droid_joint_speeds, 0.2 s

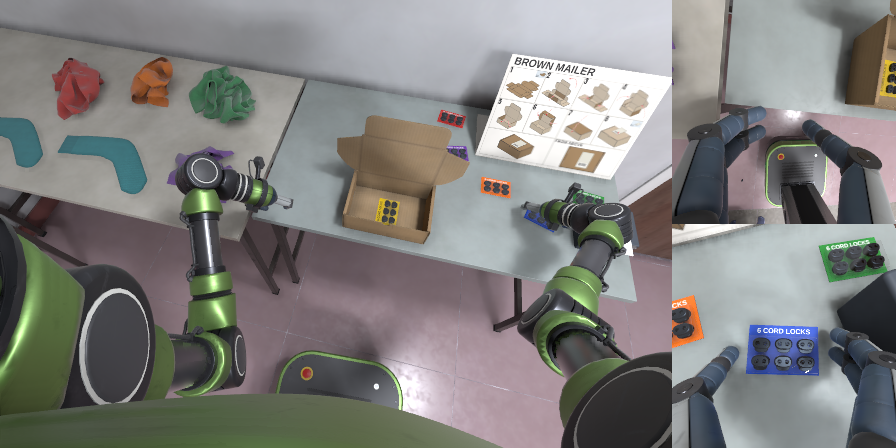R joints 35 28 54 46 -71 49, 661 -516 806, 49 -23 -84, -32 -95 8, 100, tips 0 -60 145, 12 57 147, -12 58 147. L joints 19 0 112 54 -105 80, 502 238 914, 34 -14 -93, -5 -99 14, 39, tips 0 29 145, 12 -28 147, -12 -27 146. Torso joints 656. Base. Camera 97 10 1642, 46 8 -89, 17 -99 0

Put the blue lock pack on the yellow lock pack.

[0.00, 0.01, -0.04, 0.01, 0.02, -0.02, 0.21, 0.000, 0.000, 0.000, 0.000, 0.000, 0.000, 0.000, 0.000, 0.000, 0.00, 0.00, 0.00, 0.00, 0.00, 0.00, 0.69, 0.000, 0.000, 0.000, 0.000, 0.000, 0.000, 0.000, 0.000, 0.000, 0.000, 0.000, 0.000, 0.00]
